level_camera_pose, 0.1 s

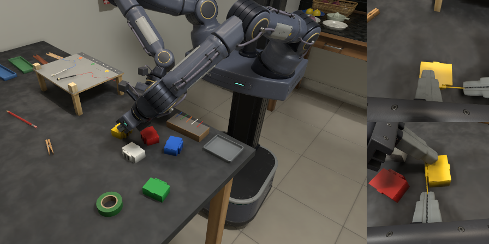R -136 578 789, -36 68 -64, -87 0 50, 0. L -183 562 725, -59 73 35, 51 0 86, 0. Camera 603, 1 59 80, 100 -2 0
R466645447464568436413500550000 L454641431441573535551500586000

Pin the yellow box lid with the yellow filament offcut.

R465644446464569437414500550000 L454641431442573535551500586001
